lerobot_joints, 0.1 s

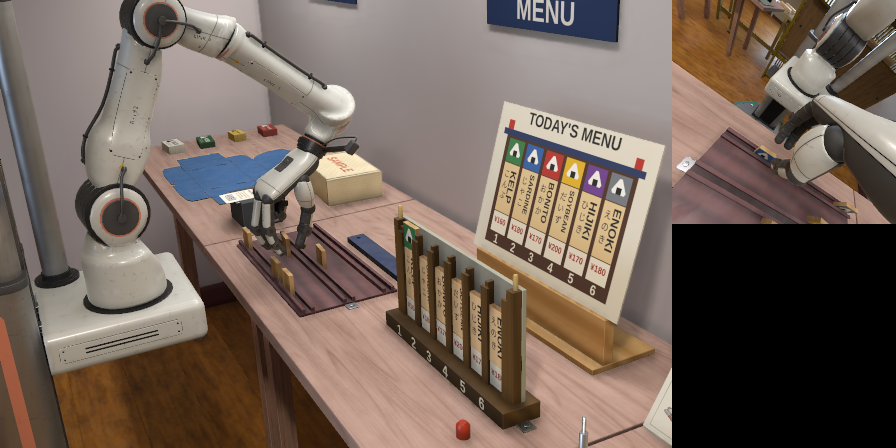R joints -5 15 114 -33 107 148, 401 14 107, 0 -1 -100, -100 -5 0, 28, tips 21 42 177, 34 91 178, 8 91 178, -14 57 94, -30 55 84. Torso joints 480. Base. Camera -73 -1465 732, 34 87 -36, 92 -39 -8
{"j1.pos": -5.4, "j2.pos": 15.3, "j3.pos": 113.6, "j4.pos": -33.2, "j5.pos": 106.9, "j6.pos": 148.1, "grip.pos": 21, "thumb_x.pos": 21.0, "thumb_y.pos": 41.8, "thumb_z.pos": 177.0, "index_x.pos": 33.6, "index_y.pos": 90.8, "index_z.pos": 178.3, "middle_x.pos": 8.5, "middle_y.pos": 91.3, "middle_z.pos": 177.8, "ring_x.pos": -14.0, "ring_y.pos": 57.4, "ring_z.pos": 94.0, "little_x.pos": -30.1, "little_y.pos": 55.1, "little_z.pos": 84.4, "t1.pos": 480.1, "forward.pos": 0.0, "left.pos": 0.0, "turn_left.pos": 0.0}

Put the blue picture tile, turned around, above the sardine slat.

{"j1.pos": -4.7, "j2.pos": 15.2, "j3.pos": 114.4, "j4.pos": -30.5, "j5.pos": 105.2, "j6.pos": 150.4, "grip.pos": 21, "thumb_x.pos": 21.1, "thumb_y.pos": 41.8, "thumb_z.pos": 177.0, "index_x.pos": 33.5, "index_y.pos": 90.1, "index_z.pos": 178.1, "middle_x.pos": 8.5, "middle_y.pos": 92.0, "middle_z.pos": 177.8, "ring_x.pos": -14.1, "ring_y.pos": 57.4, "ring_z.pos": 93.2, "little_x.pos": -29.7, "little_y.pos": 55.1, "little_z.pos": 84.4, "t1.pos": 480.2, "forward.pos": -0.2, "left.pos": -0.1, "turn_left.pos": 0.0}
